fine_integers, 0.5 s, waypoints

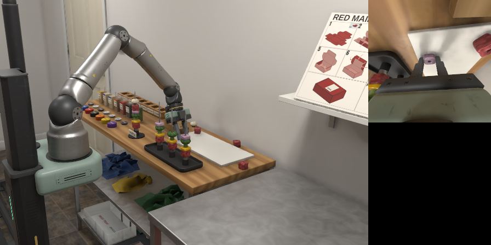R 577 38 909, -1 -43 -90, 100 -2 0, 31. Base. Camera -403 -1340 1532, 55 77 -31, 81 -58 0
57723,3779,90868,19999,19625,-4520,3053,0,0,0

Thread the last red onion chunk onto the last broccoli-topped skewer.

56967,3017,94739,21285,18463,-4808,2759,1,-3,-1
